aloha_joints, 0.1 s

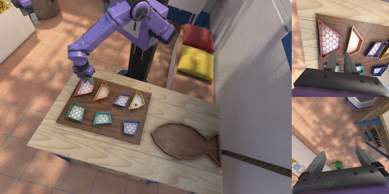R joints 150 4 -26 90 31 -72 -10, 506 -431 222, 0 0 -100, 0 100 0, 94. L joints 137 -14 16 84 12 -67 68, 529 84 126, -5 11 -99, -41 91 12, 26. Torso joints 676. Base. Camera 808 563 879, -49 -20 -85, -62 76 19
[2.399, -0.249, 0.282, 1.466, 0.202, -1.162, 1.182, 0.27, 2.614, 0.071, -0.459, 1.577, 0.538, -1.251, -0.183, 1.00, 0.676, 0.000, 0.000, 0.000]

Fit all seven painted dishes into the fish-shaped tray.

[2.194, -0.297, 0.355, 1.219, 0.124, -1.258, 1.407, 0.27, 2.613, 0.072, -0.459, 1.577, 0.538, -1.251, -0.183, 1.00, 0.677, 0.000, 0.000, 0.000]
